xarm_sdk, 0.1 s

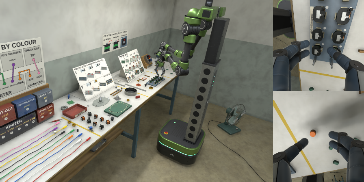R 548 -269 94, 0 0 -100, -20 -98 0, 44, tips 0 -31 145, 12 30 147, -12 31 147. L 389 8 86, -15 1 -99, 99 -1 -15, 38, tips 0 28 145, 12 -27 147, -12 -27 146. Base. Camera -439 2006 914, 43 -78 -45, -85 -52 9
right.set_servo_cartesian([548.4, -268.7, 93.6, -179.8, 0.0, -11.5])
right.set_gripper_position(299)
right.move_thumb(0.0, -31.1, 145.3)
right.move_index(11.5, 30.0, 146.7)
right.move_middle(-11.5, 30.5, 146.6)
left.set_servo_cartesian([389.0, 7.9, 85.8, -171.3, -0.5, 89.6])
left.set_gripper_position(254)
left.move_thumb(0.0, 27.6, 145.4)
left.move_index(11.5, -27.4, 146.9)
left.move_middle(-11.5, -27.0, 146.5)
base.move(0.0, 0.0, 0.0)

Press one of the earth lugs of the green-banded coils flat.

right.set_servo_cartesian([549.0, -269.3, 93.0, -179.8, 0.0, -11.5])
right.set_gripper_position(297)
right.move_thumb(0.0, -30.7, 145.4)
right.move_index(11.5, 29.7, 146.8)
right.move_middle(-11.5, 30.6, 146.6)
left.set_servo_cartesian([407.8, -23.0, 108.8, -161.3, 0.0, 90.5])
left.set_gripper_position(251)
left.move_thumb(0.0, 27.8, 144.9)
left.move_index(11.5, -27.6, 146.9)
left.move_middle(-11.5, -27.5, 146.5)
base.move(-0.1, -0.1, 0.0)
